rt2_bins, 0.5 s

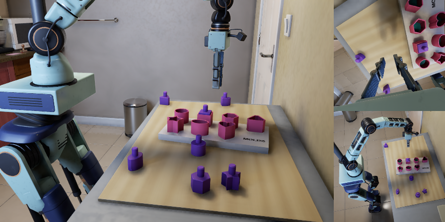R 568 200 1005, 0 0 -100, -17 -99 0, 32. Base. Camera 592 -857 1251, -19 93 -33, 98 20 -1

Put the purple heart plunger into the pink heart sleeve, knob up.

0 147 214 121 128 128 146 197 128 128 128
